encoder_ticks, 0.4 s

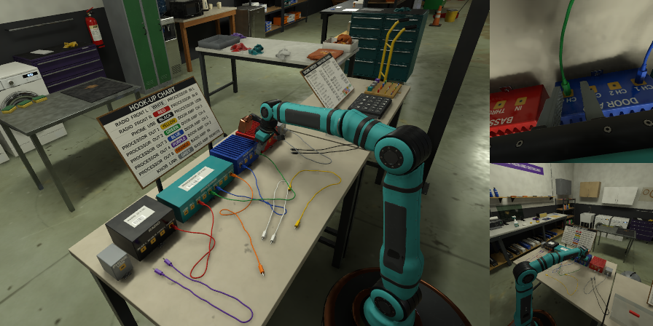R joints 35 7 93 6 64 -22, 673 -400 72, 28 -7 -96, 26 97 0, 28. Base. Camera 362 739 815, 27 -78 -57, -96 -29 -5
2445,2130,3109,2120,2774,1800,28,0,0,2048

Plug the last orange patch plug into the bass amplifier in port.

2379,2057,3168,2152,2848,1564,28,0,0,2048
